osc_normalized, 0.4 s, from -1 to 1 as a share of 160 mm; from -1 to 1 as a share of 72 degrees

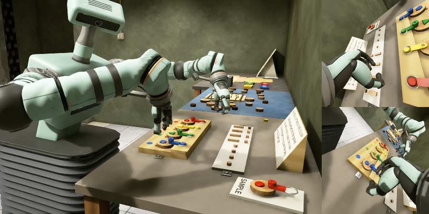R 526 -197 884, 0 0 -100, 2 100 0, 16, tips 14 20 91, 14 59 92, 5 37 63. L 631 114 871, -1 0 -100, -61 79 0, 15, tips 14 -20 90, 14 -59 92, 5 -36 62. Base. Camera 776 -846 1118, -36 91 -23, 93 37 1

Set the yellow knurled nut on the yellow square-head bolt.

[0.000, 0.000, 0.000, 0.000, 0.000, 0.000, 0.62, 0.000, 0.000, 0.000, 0.000, 0.000, 0.000, 0.000, 0.000, 0.000, 0.340, 0.492, -0.001, -0.002, 0.000, 0.272, 0.62, 0.000, 0.000, 0.000, 0.000, 0.000, 0.000, 0.000, 0.000, 0.000, 0.000, 0.000, 0.000]
